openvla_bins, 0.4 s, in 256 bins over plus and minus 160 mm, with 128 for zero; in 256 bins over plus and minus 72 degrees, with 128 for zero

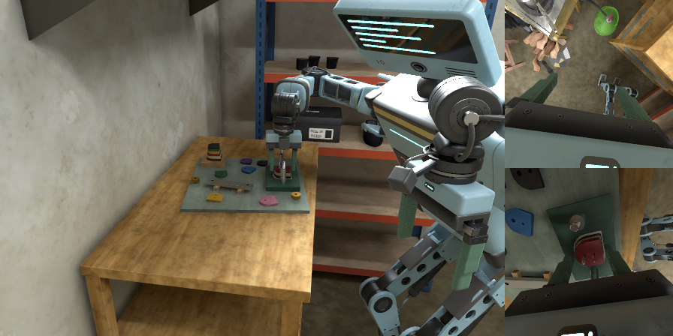R 99 -4 1287, 0 92 40, 100 1 -1, 59. L 252 119 554, 0 92 40, -25 -39 89, 110. Base. Camera 575, 0 -92 -40

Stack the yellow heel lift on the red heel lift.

127 113 121 128 128 128 137 128 128 128 128 128 128 255 128 128 128
